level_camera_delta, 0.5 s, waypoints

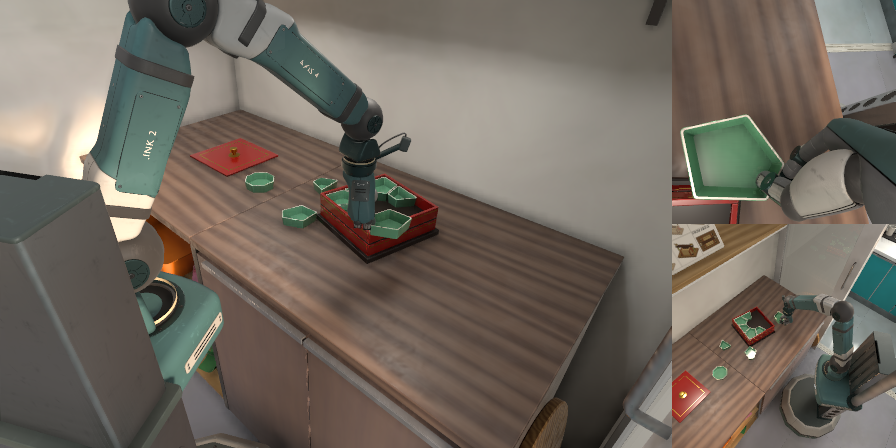R 65 501 767, 5 80 59, -8 60 -80, 0, tips 34 51 119, 21 50 122, 5 40 64. Base. Camera 640, 1 56 83, 100 -1 0

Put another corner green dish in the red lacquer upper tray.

R568501637500525500500t493509496i500495498m500500500
